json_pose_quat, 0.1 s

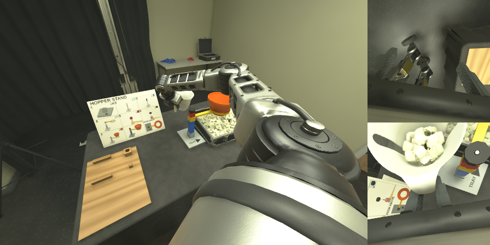R 514 -547 251, 15 -55 -83, -99 -11 -11, 21. L 303 274 306, 0 0 -100, 75 -66 0, 110. Base. Camera 93 -69 617, 48 -63 -61, -80 -61 0
{"right": {"position": [0.514, -0.547, 0.251], "rotation": [0.156, 0.701, -0.649, 0.251], "gripper": 0.021}, "left": {"position": [0.303, 0.274, 0.306], "rotation": [0.000, 0.910, 0.415, 0.001], "gripper": 0.110}, "base": [0.000, 0.000, 0.000]}

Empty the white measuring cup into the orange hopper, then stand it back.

{"right": {"position": [0.507, -0.591, 0.277], "rotation": [0.150, 0.635, -0.703, 0.282], "gripper": 0.000}}
